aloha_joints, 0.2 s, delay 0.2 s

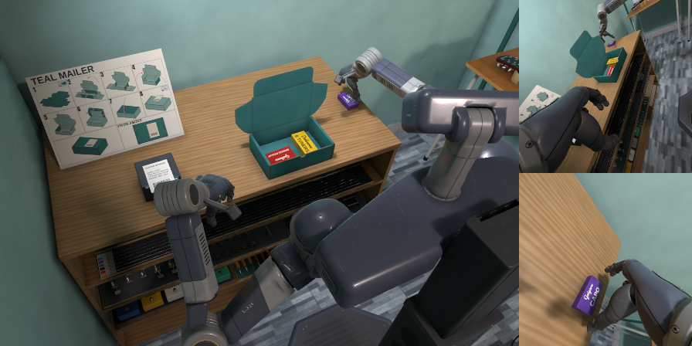R joints 28 84 -80 41 55 -58 13, 738 -331 892, 0 -26 -97, 100 -1 0, 96, tips 15 -12 123, 24 105 124, 6 106 125, -10 40 66, -22 39 60. L joints 95 69 -42 112 111 -105 -25, 309 345 1039, 6 -6 -100, -70 71 -9, 59, tips 15 -10 124, 24 -84 125, 7 -84 125, -10 -40 67, -21 -38 59. Torso joints 501. Base. Camera -267 511 1839, 60 -28 -75, -41 -91 1
[1.665, 1.205, -0.727, 1.960, 1.933, -1.835, -0.441, 0.62, 0.015, -0.010, 0.124, 0.024, -0.084, 0.125, 0.007, -0.084, 0.125, -0.010, -0.040, 0.067, -0.021, -0.038, 0.059, 0.497, 1.459, -1.393, 0.709, 0.968, -1.019, 0.226, 1.00, 0.015, -0.012, 0.123, 0.024, 0.105, 0.124, 0.006, 0.106, 0.125, -0.010, 0.040, 0.066, -0.022, 0.039, 0.060, 0.501, 0.000, 0.000, 0.000]

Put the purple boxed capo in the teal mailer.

[1.665, 1.205, -0.727, 1.961, 1.933, -1.834, -0.441, 0.62, 0.015, -0.010, 0.124, 0.024, -0.084, 0.125, 0.007, -0.084, 0.125, -0.010, -0.040, 0.067, -0.021, -0.039, 0.059, 0.488, 1.394, -1.435, 0.675, 0.949, -0.935, 0.244, 1.00, 0.015, -0.012, 0.123, 0.024, 0.105, 0.125, 0.006, 0.106, 0.125, -0.010, 0.040, 0.066, -0.021, 0.039, 0.060, 0.501, 0.000, 0.000, 0.000]
